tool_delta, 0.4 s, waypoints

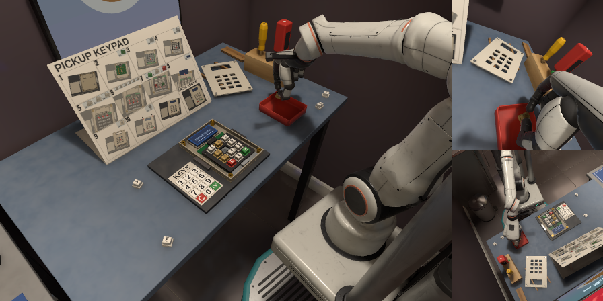R 185 613 844, -2 100 -2, -13 2 99, 6, tips 24 48 155, 25 86 157, 9 64 89, -15 60 80, -31 60 72. Base. Camera 1542, 1 73 69, 100 -1 0

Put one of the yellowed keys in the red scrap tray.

R482515513498499500494t501504498i501496498m500500500r500500500l501499500 B500500500
